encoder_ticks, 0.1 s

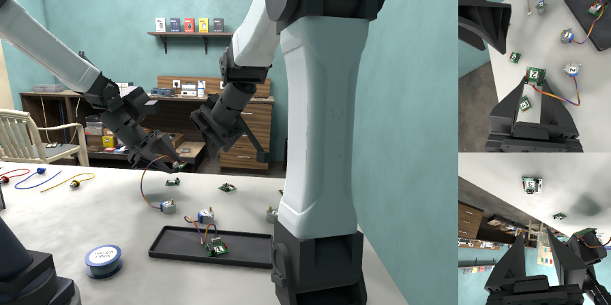R joints 25 9 109 22 74 -37, 448 -100 896, 45 50 -74, -87 45 -22, 46. L joints 25 21 109 23 51 91, 384 -5 878, 5 -71 -70, -82 36 -43, 34. Camera -183 -252 1092, 94 19 -29, 21 -98 2
2328,2147,3287,2303,2894,1626,46,2330,2288,3289,2314,2634,3085,34

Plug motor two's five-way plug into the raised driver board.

2262,2205,3228,2377,2891,1676,46,2401,2287,3201,2477,2682,3007,24
